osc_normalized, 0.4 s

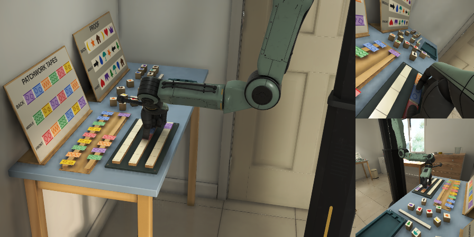R 534 -34 817, 10 -3 -99, 25 -97 5, 25, tips 22 26 128, 22 88 130, 8 52 89, -13 48 80. Base. Camera -183 1212 1565, 40 -81 -43, -89 -45 3

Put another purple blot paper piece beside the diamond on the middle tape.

[0.144, 0.272, 0.144, -0.025, 0.037, 0.654, 0.53, 0.000, -0.007, 0.001, 0.000, 0.000, 0.000, 0.000, 0.000, 0.000, 0.000, 0.000, 0.000, 0.000, 0.000, 0.000]
